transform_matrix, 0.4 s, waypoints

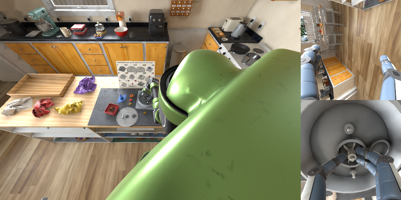R 462 -540 57, -8 0 -100, -84 -54 6, 21, tips 0 -19 145, 12 18 146, -12 18 146. L 408 408 267, 71 41 -57, -49 -28 -82, 126, tips 0 75 145, 12 -74 147, -12 -74 147. Base. Head -54 56. Camera 75 -59 922, 33 -45 -83, -81 -59 0
right matrix: 0.540 -0.838 -0.075 0.462 -0.841 -0.542 0.000 -0.540 -0.040 0.063 -0.997 0.057; gripper: 0.021; thumb: 0.000 -0.019 0.145; index: 0.012 0.018 0.146; middle: -0.012 0.018 0.146
left matrix: 0.500 -0.493 0.711 0.408 -0.866 -0.284 0.412 0.408 -0.002 -0.822 -0.569 0.267; gripper: 0.126; thumb: 0.000 0.075 0.145; index: 0.012 -0.074 0.147; middle: -0.012 -0.074 0.147
base: 0.000 0.000 0.000
head: -0.938 0.974

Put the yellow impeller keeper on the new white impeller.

right matrix: 0.540 -0.838 -0.075 0.462 -0.841 -0.542 0.000 -0.540 -0.040 0.063 -0.997 0.083; gripper: 0.022; thumb: 0.000 -0.020 0.145; middle: -0.012 0.018 0.147
left matrix: 0.500 -0.494 0.711 0.408 -0.866 -0.284 0.412 0.408 -0.002 -0.822 -0.570 0.267
